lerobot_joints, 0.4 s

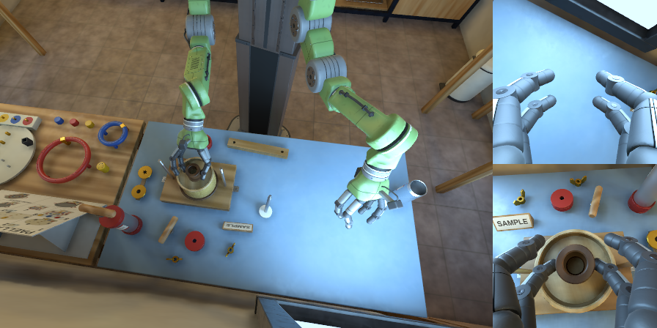R joints -24 -33 73 63 10 -72 123, 564 -17 156, 66 14 -74, 22 -98 0, 70, tips 18 -43 147, 18 43 147, -18 29 149, -18 -29 149. L joints 37 -13 75 56 43 -107 127, 533 490 240, 48 17 -86, 58 -80 17, 49, tips 18 32 147, 18 -32 147, -18 -32 147, -18 32 147. Torso joints 823. Base. Camera 776 269 909, -37 -16 -91, -39 92 0
{"right_j1.pos": -24.4, "right_j2.pos": -33.4, "right_j3.pos": 73.1, "right_j4.pos": 62.6, "right_j5.pos": 10.5, "right_j6.pos": -71.7, "right_j7.pos": 123.2, "right_grip.pos": 55, "right_thumb_x.pos": 18.4, "right_thumb_y.pos": -42.9, "right_thumb_z.pos": 147.0, "right_index_x.pos": 18.4, "right_index_y.pos": 43.0, "right_index_z.pos": 146.8, "right_middle_x.pos": -18.4, "right_middle_y.pos": 28.9, "right_middle_z.pos": 149.1, "right_ring_x.pos": -18.4, "right_ring_y.pos": -28.8, "right_ring_z.pos": 148.9, "left_j1.pos": 37.0, "left_j2.pos": -12.9, "left_j3.pos": 75.0, "left_j4.pos": 55.5, "left_j5.pos": 43.2, "left_j6.pos": -107.3, "left_j7.pos": 127.5, "left_grip.pos": 39, "left_thumb_x.pos": 18.4, "left_thumb_y.pos": 32.4, "left_thumb_z.pos": 146.6, "left_index_x.pos": 18.4, "left_index_y.pos": -32.2, "left_index_z.pos": 146.6, "left_middle_x.pos": -18.4, "left_middle_y.pos": -32.2, "left_middle_z.pos": 146.6, "left_ring_x.pos": -18.4, "left_ring_y.pos": 32.1, "left_ring_z.pos": 146.7, "t1.pos": 823.1, "forward.pos": 0.0, "left.pos": 0.0, "turn_left.pos": 0.0}

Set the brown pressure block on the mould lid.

{"right_j1.pos": -24.5, "right_j2.pos": -33.2, "right_j3.pos": 73.0, "right_j4.pos": 62.5, "right_j5.pos": 10.4, "right_j6.pos": -71.6, "right_j7.pos": 123.2, "right_grip.pos": 59, "right_thumb_x.pos": 18.4, "right_thumb_y.pos": -44.9, "right_thumb_z.pos": 147.0, "right_index_x.pos": 18.4, "right_index_y.pos": 45.0, "right_index_z.pos": 146.8, "right_middle_x.pos": -18.4, "right_middle_y.pos": 31.4, "right_middle_z.pos": 149.2, "right_ring_x.pos": -18.4, "right_ring_y.pos": -31.1, "right_ring_z.pos": 149.1, "left_j1.pos": 37.0, "left_j2.pos": -12.9, "left_j3.pos": 75.0, "left_j4.pos": 55.5, "left_j5.pos": 43.2, "left_j6.pos": -107.3, "left_j7.pos": 127.5, "left_grip.pos": 39, "left_thumb_x.pos": 18.4, "left_thumb_y.pos": 32.2, "left_thumb_z.pos": 146.6, "left_index_x.pos": 18.4, "left_index_y.pos": -32.5, "left_index_z.pos": 146.5, "left_middle_x.pos": -18.4, "left_middle_y.pos": -32.3, "left_middle_z.pos": 146.5, "left_ring_x.pos": -18.4, "left_ring_y.pos": 32.2, "left_ring_z.pos": 146.6, "t1.pos": 823.1, "forward.pos": 0.0, "left.pos": 0.0, "turn_left.pos": 0.0}
